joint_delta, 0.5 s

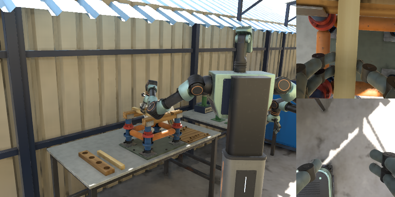R joints -14 57 122 47 -79 117, 421 -388 197, 29 0 -96, 0 -100 0, 73, tips 0 -46 145, 12 45 147, -12 45 147. L joints 27 45 88 32 -103 128, 545 539 300, 21 21 -96, 68 -73 -1, 24, tips 0 21 145, 12 -20 147, -12 -20 146. Torso joints 751. Base. Camera -1334 490 827, 98 2 -22, 2 -100 1

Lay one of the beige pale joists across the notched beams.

R501499499500500499499t500499500i500500500m500501500 L499497499497502499505t500503500i500497500m500497500 B500500500
